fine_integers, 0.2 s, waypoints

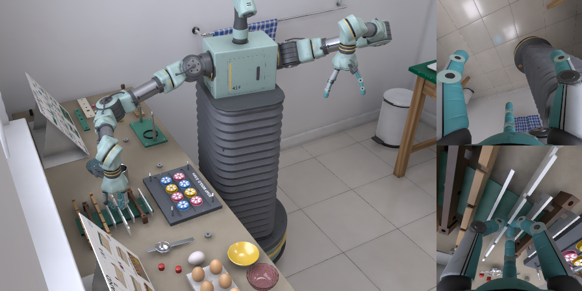R 407 -602 42, 0 0 -100, -16 99 0, 0, tips 0 -10 147, 6 5 146, -5 5 146. L 359 288 354, 0 0 -100, 34 -94 0, 142, tips 0 82 147, 71 -41 147, -71 -41 147. Base. Camera 1765 -642 1200, -79 25 -56, 30 95 -1
40709,-60155,4180,-2547,31274,66,35,0,-964,14672,567,503,14590,-522,509,14605,35871,28771,35412,-30922,-5416,41,14210,0,8200,14658,7110,-4103,14653,-7105,-4104,14655,0,0,0

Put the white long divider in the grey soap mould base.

40653,-60121,6806,-2558,31268,57,1511,0,1002,13490,-1522,-984,12938,1586,-977,12799,35861,28779,35414,-30929,-5418,55,14210,0,8202,14656,7110,-4104,14652,-7109,-4105,14653,13,7,1
